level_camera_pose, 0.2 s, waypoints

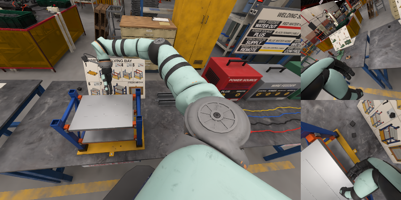R -182 389 392, 23 37 -90, -4 93 37, 27, tips 13 20 104, 18 59 105, 4 61 103. L -566 281 -129, 7 99 9, 74 1 -68, 34, tips 13 -16 104, 18 -62 105, 3 -63 105. Base. Head -49 45. Camera 1398, 6 74 67, 100 -7 0
R455597348523537410496593537027t500500500i500500500m500500500 L359570218507599509574501432034t500500500i500500500m500500500 B500500500 E500500

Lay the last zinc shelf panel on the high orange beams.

R455599348523537410496593537024t500501500i499498500m500498501 L359570218507599509573501432033
